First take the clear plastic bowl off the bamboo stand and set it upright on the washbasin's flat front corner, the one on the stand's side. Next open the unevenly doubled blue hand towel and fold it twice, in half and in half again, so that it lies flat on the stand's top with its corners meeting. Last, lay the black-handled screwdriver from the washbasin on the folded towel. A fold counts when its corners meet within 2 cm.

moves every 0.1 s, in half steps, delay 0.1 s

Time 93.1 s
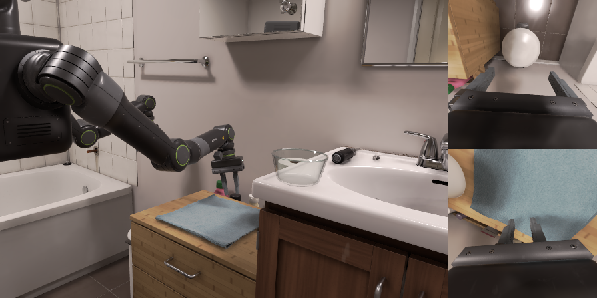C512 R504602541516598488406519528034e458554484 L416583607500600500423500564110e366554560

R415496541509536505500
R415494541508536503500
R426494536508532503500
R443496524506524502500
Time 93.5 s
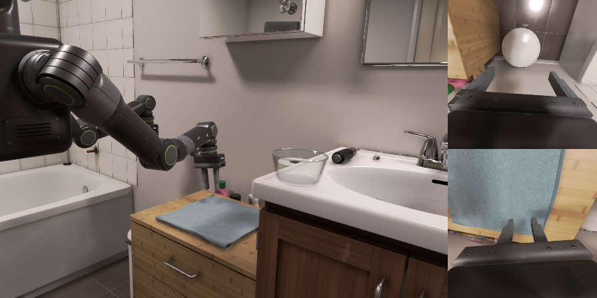C512 R486601550511599491416514553034e449554489 L416583607500600500423500564110e366554560

R465498513504514501503
hold
hold
hold
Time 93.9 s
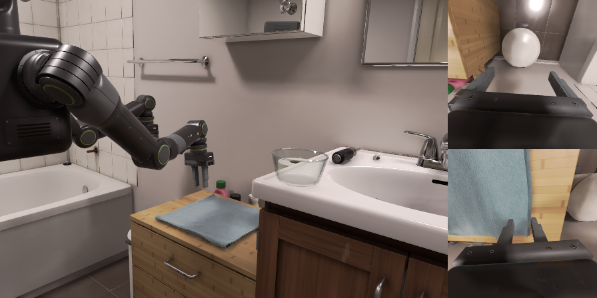C512 R480601553510599492422512561034e446555490 L416583607500600500423500564110e366554560

R500498497
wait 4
R501498498
hold
R501500498
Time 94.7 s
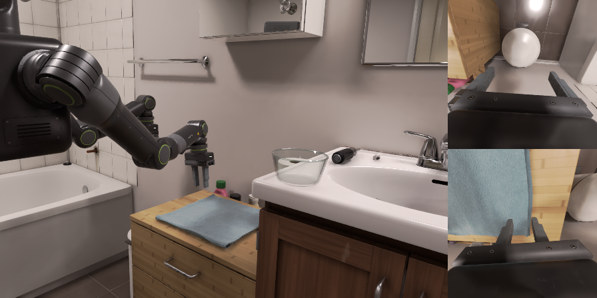C512 R480601553510599492421512561037e446554490 L416583607500600500423500564110e366554560

hold
R500498497
R500500497
R501514498
R503530500
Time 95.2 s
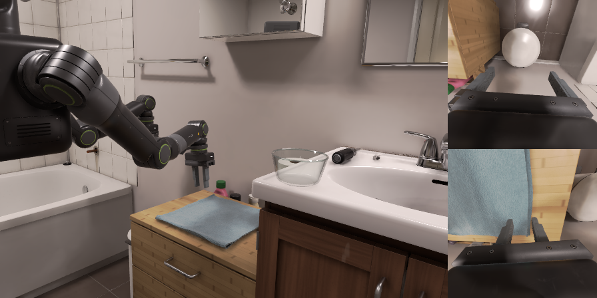C512 R481602554510599492421512561037e446554490 L416583607500600500423500564110e366554560

R505544504
R505552506
R505544504
R503534500
